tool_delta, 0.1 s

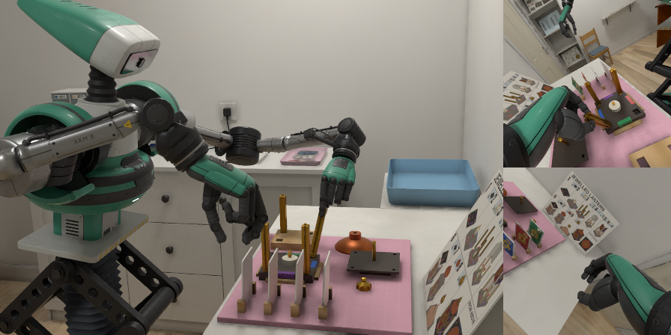R -42 321 884, 0 100 0, 100 0 1, 24, tips 15 27 124, 23 66 125, 6 66 125, -10 40 66, -22 39 60. L 151 445 1358, -25 96 -14, 23 20 95, 3, tips 15 -34 124, 15 -60 125, 6 -45 63, -10 -42 56, -22 -42 51. Base. Camera 585, -1 24 97, 100 4 0

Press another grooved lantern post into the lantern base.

R500500500500500500501t500500500i501500500m500500500r500500500l500500500 L510490503490491500497t501491498i502509496m500500500r500500500l500500500 B500500500
